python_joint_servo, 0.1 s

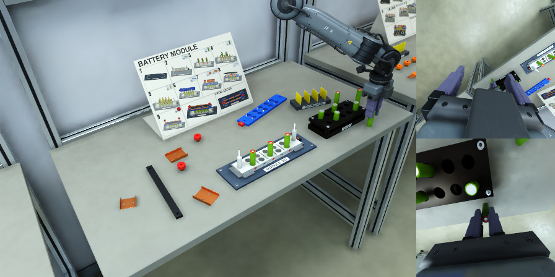R joints 13 43 -97 110 -20 -65 62, 69 -140 57, 0 0 -100, -78 62 0, 17. L joints 115 -8 -125 114 -46 8 -152, 318 -39 348, 0 0 -100, 0 -100 0, 94. Torso joints 710. Base. Camera 1215 -317 747, -75 -30 -59, -31 95 -8
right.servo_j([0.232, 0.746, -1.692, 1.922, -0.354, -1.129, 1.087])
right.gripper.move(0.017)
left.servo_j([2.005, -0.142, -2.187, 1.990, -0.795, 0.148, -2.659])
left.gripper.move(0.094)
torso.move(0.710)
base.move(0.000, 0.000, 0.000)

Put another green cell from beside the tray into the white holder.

right.servo_j([0.227, 0.756, -1.680, 1.942, -0.367, -1.140, 1.092])
right.gripper.move(0.000)
